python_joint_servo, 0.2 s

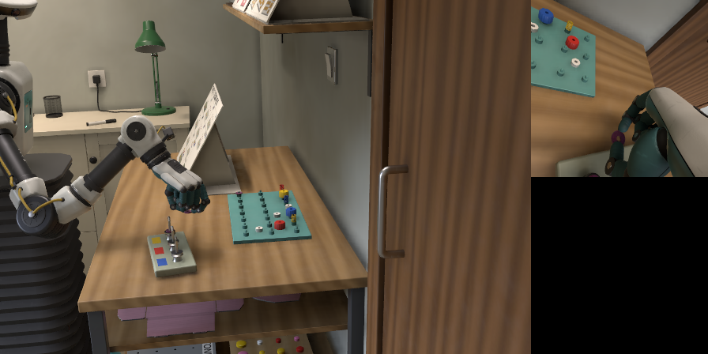R joints 33 33 108 16 -100 31, 534 -421 84, 0 0 -100, 88 -47 0, 6, tips 18 32 106, 18 61 108, 7 45 64, -10 42 57, -22 41 52. Torso joints 238. Base. Camera 562 -1761 594, 11 95 -30, 99 -13 -3
arm.servo_j([0.574, 0.570, 1.891, 0.280, -1.738, 0.536])
arm.gripper.move(0.006)
arm.move_thumb(0.018, 0.032, 0.106)
arm.move_index(0.018, 0.061, 0.108)
arm.move_middle(0.007, 0.045, 0.064)
arm.move_ring(-0.010, 0.042, 0.057)
arm.move_little(-0.022, 0.041, 0.052)
torso.move(0.238)
base.move(0.000, 0.000, 0.000)

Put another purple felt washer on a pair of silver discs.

arm.servo_j([0.459, 0.748, 1.945, 0.379, -1.706, 0.735])
arm.gripper.move(0.000)
arm.move_thumb(0.018, 0.035, 0.105)
arm.move_index(0.019, 0.058, 0.106)
arm.move_middle(0.007, 0.044, 0.064)
arm.move_ring(-0.011, 0.042, 0.057)
arm.move_little(-0.021, 0.041, 0.052)
